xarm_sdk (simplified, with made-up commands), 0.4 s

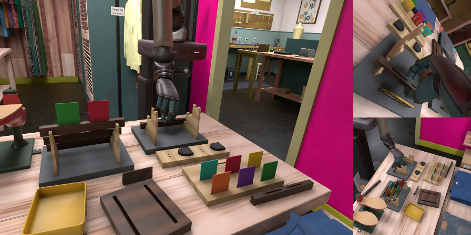R 413 -211 61, 1 -23 -97, 99 -10 4, 25, tips 15 27 125, 24 67 125, 6 67 125, -10 41 65, -22 39 59. Base. Camera 1051 -581 355, -78 51 -36, 52 85 6
arm.set_servo_cartesian([413.3, -211.0, 61.2, 177.9, 12.9, 83.5])
arm.set_gripper_position(219)
arm.move_thumb(15.1, 26.9, 124.7)
arm.move_index(24.0, 66.8, 125.5)
arm.move_middle(6.3, 66.6, 125.2)
arm.move_ring(-9.9, 40.5, 65.2)
arm.move_little(-21.5, 39.5, 59.3)
base.move(0.0, 0.0, 0.0)

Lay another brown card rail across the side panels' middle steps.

arm.set_servo_cartesian([414.1, -211.3, 80.7, 177.8, 12.9, 83.5])
arm.set_gripper_position(218)
arm.move_thumb(15.1, 27.0, 124.7)
arm.move_index(24.0, 66.7, 125.5)
arm.move_middle(6.3, 66.4, 125.1)
arm.move_ring(-9.8, 40.0, 65.7)
arm.move_little(-20.7, 39.6, 59.5)
base.move(-0.1, 0.0, 0.0)
